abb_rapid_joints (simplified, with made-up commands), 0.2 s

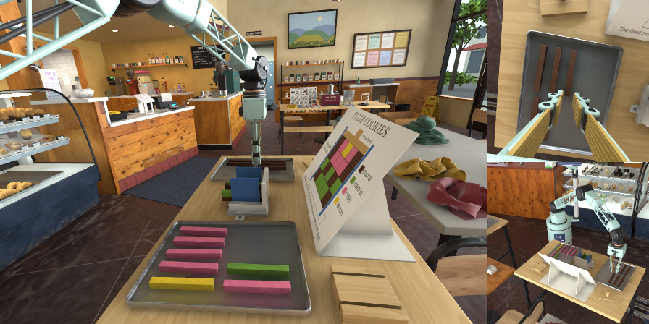R joints -28 56 61 0 64 60, 915 462 58, 0 0 -100, -54 -84 1, 25. Torso joints 58. Base. Camera 489 -356 367, 38 86 -33, 90 -42 -5
MoveAbsJ [-27.6,55.5,61.2,-0.1,63.7,60.5], v10, fine, tool0;
g_MoveTo 25.2;
Set_torso [58.0];
Set_base [0.0,0.0,0.0];

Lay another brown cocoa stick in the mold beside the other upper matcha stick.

MoveAbsJ [-27.6,55.8,61.7,-0.1,62.5,60.4], v40, fine, tool0;
Set_base [0.1,0.2,0.0];
